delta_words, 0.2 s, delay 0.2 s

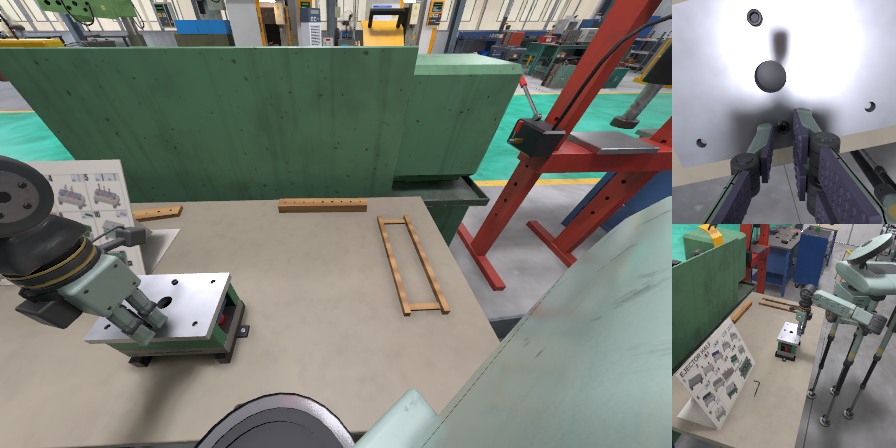R -302 350 152, 0 100 0, 98 0 -20, 15. Base. Camera 504, 0 67 74, 100 0 0

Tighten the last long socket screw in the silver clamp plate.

R right 0 ccw 7 B500500500
